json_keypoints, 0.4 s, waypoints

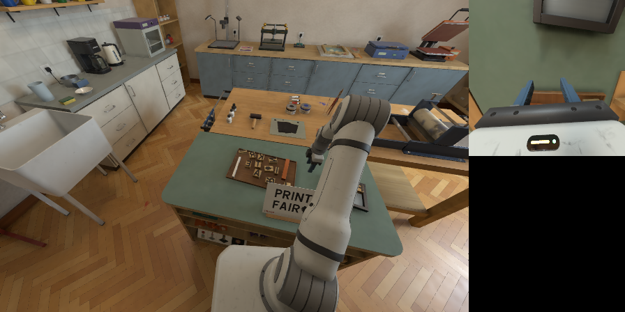R 610 -233 71, 0 0 -100, -99 15 0, 54. Base. Camera 4 154 769, 69 4 -73, 6 -100 0
{"arm": {"points": [609.7, -232.5, 191.1, 646.6, -238.2, 71.2, 573.3, -227.3, 71.1]}, "base": [0.0, 0.0, 0.000]}

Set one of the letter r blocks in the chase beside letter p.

{"arm": {"points": [650.5, -123.7, 192.2, 687.8, -125.4, 72.2, 613.2, -121.5, 72.2]}, "base": [0.1, 0.0, 0.000]}
